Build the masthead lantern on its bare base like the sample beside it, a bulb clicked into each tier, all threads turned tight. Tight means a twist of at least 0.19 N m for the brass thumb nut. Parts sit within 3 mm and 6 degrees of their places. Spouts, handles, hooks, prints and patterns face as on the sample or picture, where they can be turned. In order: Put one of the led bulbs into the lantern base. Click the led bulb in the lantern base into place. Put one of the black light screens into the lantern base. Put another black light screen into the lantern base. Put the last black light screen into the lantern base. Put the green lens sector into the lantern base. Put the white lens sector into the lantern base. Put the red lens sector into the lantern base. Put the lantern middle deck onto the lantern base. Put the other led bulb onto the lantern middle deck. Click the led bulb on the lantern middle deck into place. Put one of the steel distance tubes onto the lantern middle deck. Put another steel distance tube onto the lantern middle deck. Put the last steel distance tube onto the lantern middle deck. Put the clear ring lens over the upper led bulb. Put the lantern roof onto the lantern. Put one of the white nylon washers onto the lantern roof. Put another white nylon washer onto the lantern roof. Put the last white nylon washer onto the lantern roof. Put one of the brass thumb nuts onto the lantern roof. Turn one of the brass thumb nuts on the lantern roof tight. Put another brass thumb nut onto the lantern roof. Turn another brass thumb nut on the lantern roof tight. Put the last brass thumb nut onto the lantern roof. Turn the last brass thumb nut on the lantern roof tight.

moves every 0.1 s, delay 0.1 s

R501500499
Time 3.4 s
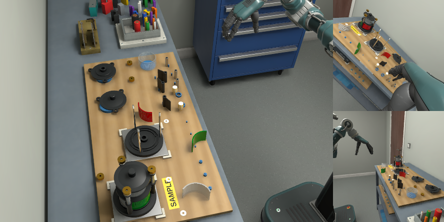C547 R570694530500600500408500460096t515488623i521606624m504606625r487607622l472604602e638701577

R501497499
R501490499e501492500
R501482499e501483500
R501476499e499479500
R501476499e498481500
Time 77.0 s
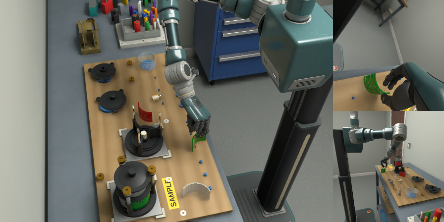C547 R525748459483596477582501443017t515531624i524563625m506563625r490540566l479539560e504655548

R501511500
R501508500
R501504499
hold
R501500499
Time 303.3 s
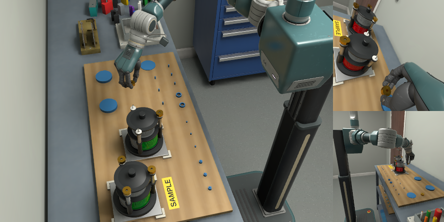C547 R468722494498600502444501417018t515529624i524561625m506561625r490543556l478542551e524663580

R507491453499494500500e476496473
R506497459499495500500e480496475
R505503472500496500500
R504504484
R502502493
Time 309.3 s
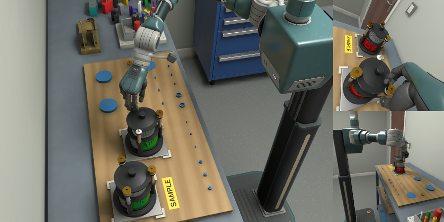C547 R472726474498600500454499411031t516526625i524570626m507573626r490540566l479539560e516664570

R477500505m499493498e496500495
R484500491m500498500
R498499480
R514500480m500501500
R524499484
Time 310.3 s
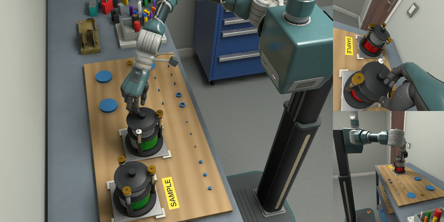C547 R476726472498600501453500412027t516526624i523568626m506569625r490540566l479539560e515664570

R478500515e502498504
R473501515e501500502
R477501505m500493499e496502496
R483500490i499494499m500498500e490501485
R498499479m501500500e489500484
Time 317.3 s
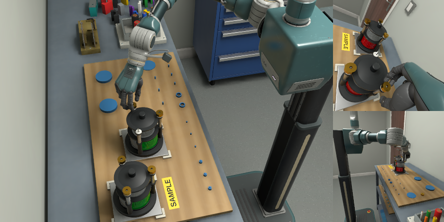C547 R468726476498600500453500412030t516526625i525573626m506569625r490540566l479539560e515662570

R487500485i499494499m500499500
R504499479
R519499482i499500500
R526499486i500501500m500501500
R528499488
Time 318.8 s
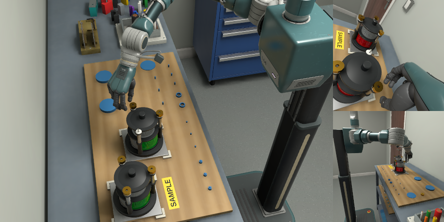C547 R465727472498600501453500412027t515525624i524567625m506568625r490540566l479539560e512662565

R526499486i500501500e499497498
R528499488e499495497
R524499498t507506500
R515499513
R498500520t501501500
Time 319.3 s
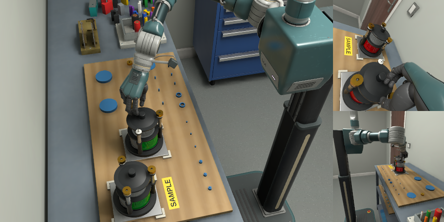C547 R476726470498600501453500412028t516525624i524569625m506568625r490540566l479539560e514660568

R484500517t499500500
R475500514
R475501513m499493498
R483501505i499496500m499495499
R494500494i499494500m500499500
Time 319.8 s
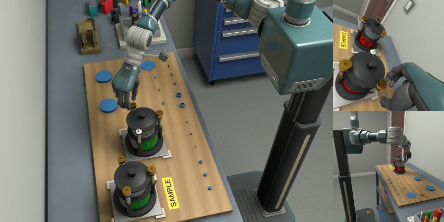C547 R466727477498600501453500412028t515526624i524570625m506568625r490540566l479539560e515661570

R508499486
R517500485500499500500i500499500m500501500
R515500491500491500500i500501500m500501500
R506500497500481500500e498502497
R501500500501472500500e496511495
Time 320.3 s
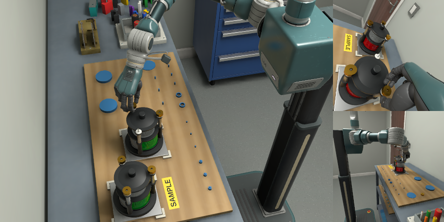C547 R471727472498600501465500406028t515526624i524568626m506568625r490540566l479539560e513662567

R500500499500466500500
R501500499500461500500
R501498499500457500500
R502499499500455500500
R502500499500454500500
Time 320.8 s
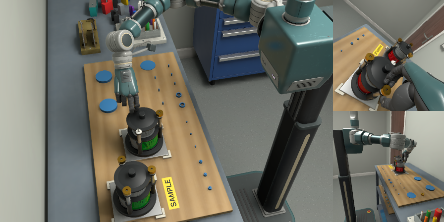C547 R470727473499600501528501404028t515526624i524568626m506568625r490540566l479539560e510669561

R502500499500457501500
R501500499500465500500e489501468
R501499500500477500500
R501499500500489500500
hold
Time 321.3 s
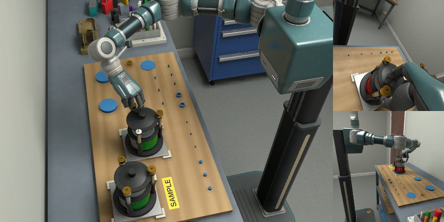C547 R471727472499600499578500437028t515526624i524568626m506568625r490540566l479539560e504672545

hold
hold
Rt500505500i500494500m500495500
hold
Rt500505500i500494500m500495500
R502499500t500499500i500496500m500495500
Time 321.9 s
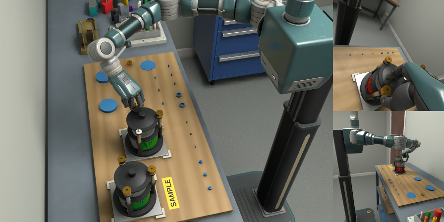C547 R471727472499600499578500438021t515528625i524564626m506564625r490540566l479539560e503672544

Rt500501499i500497499m500499499
Rt501514496i499492497m500495497r500500498l500500499
Rt503527491i498488495m500490495r500500497l500500497
Rt504533487i497484494m499486494
R502499499501503501500m499486494r500500497
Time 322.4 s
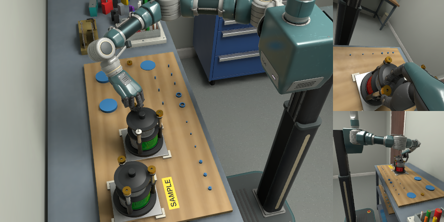C547 R471727472499600499578500438018t515530624i524562625m506563625r490540565l479539558e503672544

R502499499501509501500i497484494m499485493r500500497l501501497
R502499499500515500500t503527490i497485495m500487495
R502499499500521500500t503521492i498489496m500490496r500500497
R502499499500525500500r500500497l500500498
R501499499500526500500i498489496l500500498e509496522
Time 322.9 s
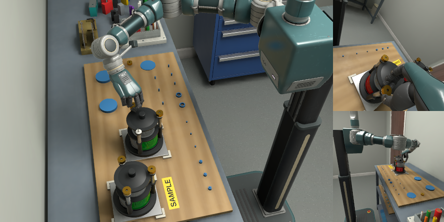C547 R471727473499600501560501420016t513531624i524561625m505562625r490540560l479540554e506672552

R501499499500526500500t507525491i497488496m500488495r500501497l500500498
R501499498500526501500t508528489i497486495m500487494l500501498
R501499499500526501500t508530487i497485494m500485493
R501499499499526501500r499501499
R501499499499526500500t509530487l500501499e508491515
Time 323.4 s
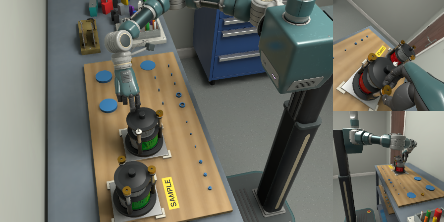C547 R471727473498600501517501401015t511532623i525560625m506563625r490541557l479541551e511669563

R501499499500526500500t510530487i496486495r499502499
R501499499500523500500
R501499499500516500500t513530487
R500499499500511500500
R500499499500509500500
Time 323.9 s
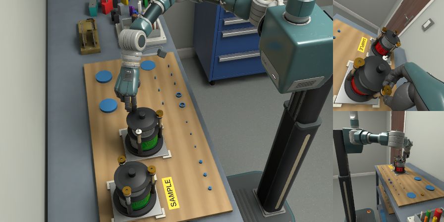C547 R471727472498600500480500402015t509532623i524560625m507563625r490543556l478542551e513665567

R500499499500509500500t515530487
R501500499500498500500
hold
hold
Rt515531487i497485494
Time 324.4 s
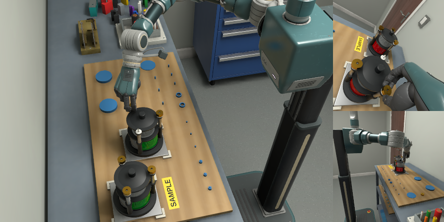C547 R471727472498600500477500403015t511531624i524560625m507563625r490543556l478542551e513665567

hold
R501499499501502500500
R501499499501508500500
R501499499501514500500
R501499499500518501500t515532486
R501499499500518501500
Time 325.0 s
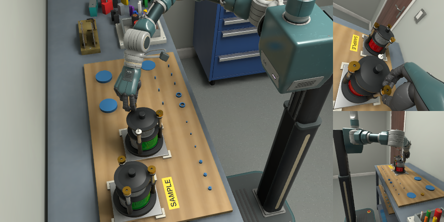C547 R471727472498600501462500408015t512531624i525560625m507563625r490543556l478542551e514664567

R501499499500512500500
hold
Rt492519491i498488495m499484493
Rt491510496i498488496
R501499503
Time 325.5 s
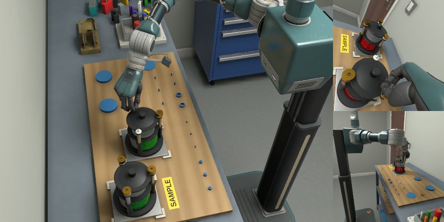C547 R471727471499600501453500412000t528551617i523555624m506558624r490543556l478542550e514663567

R501498500t491511495i497487495m499486494
R501496498t491512494i497486494
R502492499t492513494i498485494m499486494
R502487500
R503487501i499484494
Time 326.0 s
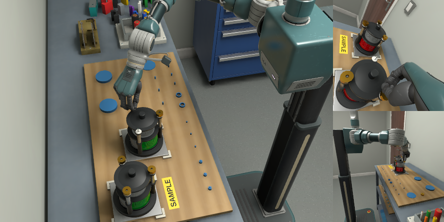C547 R470724470498600501452500412000t527551618i523557625m505554624r490543556l478542550e513662567

R503490500e500494500
Rt493514493i496482493m500497499e499495498
Rt488487506i499497500m501510507r500498507l501498507
R501500498t488491506i500494500m501507507r500498510l501497509
Ri501493499
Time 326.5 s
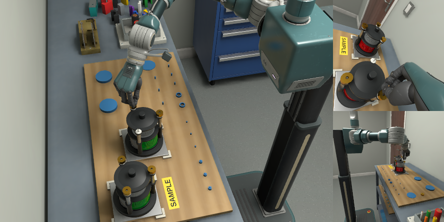C547 R471721471499600501452500412000t520544623i524556626m506550624r490541562l479540556e513660567

Rt496499501i500496499m501502501
Rt500508497i498494498m500497498r500500501
Rt500503498i499499499m500501499
R501499500500499500500t499491500i501508500m500510501
Rt499483501i501516501m500517501
Rt499483501i501516500m500516501
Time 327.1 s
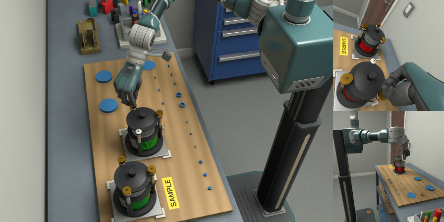C547 R471721471499600501453500412001t515540624i524555625m506556625r490541566l479539559e513660567

Ri499510499
Ri499504499
hold
R502499499
R501494500t500496500i500503500m500503500
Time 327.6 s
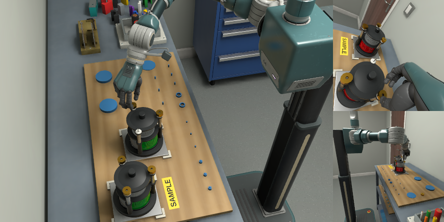C547 R471721471499600501453500412029t515525624i524569625m506569625r490541566l479539559e513660567

R501488504500501500500
R499487517500503500500t500497500
R498490533500505500500
R496495544500506500500
R495500549500507500500
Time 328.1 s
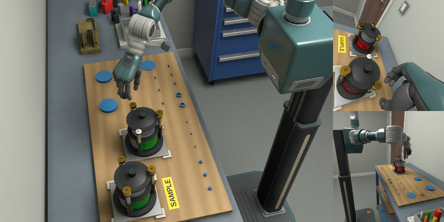C547 R469716483499600501448500415035t515522624i524572625m506572625r490541566l479539559e520660576

R495507550500508500500e529503530
R495511550500508500500
R495515548501507500500
R496518547501507500500
R495520547500507500500
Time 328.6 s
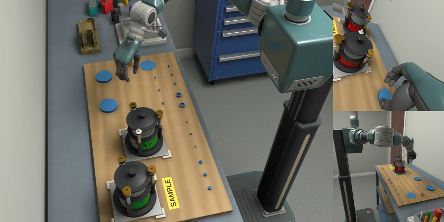C547 R466722508499600501437500422035t515522624i524572625m506572625r490541566l479539559e532662588

R495521547500507500500
R496522547501507500500
R496522546501507501500
R495523545500507500500
R495523545500507500500
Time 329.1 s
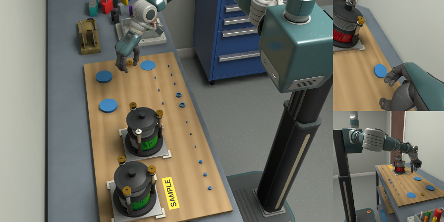C547 R464734534499600501428500431035t515522624i524572625m506572625r490541566l479539559e545665596

R495524545500506500500
R496524545500506500500
R496525545501507501500
R496524545501507501500
R496522541500506500500
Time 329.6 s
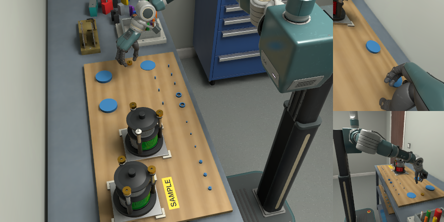C547 R461749562499600502419500441035t515522624i524572625m506572625r490541566l479539559e551668599

R496520537500506500500
R497515527
R499509517501503501500e495500499
R501504508
R501500502
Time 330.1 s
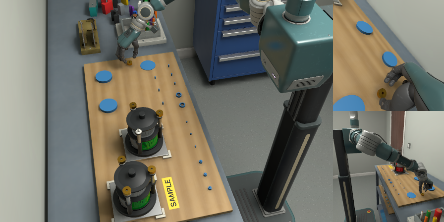C547 R459756575499600502415500447035t515522624i524572625m506572625r490541566l479539559e550669598

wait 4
R502498498
hold
hold
hold
R502505499
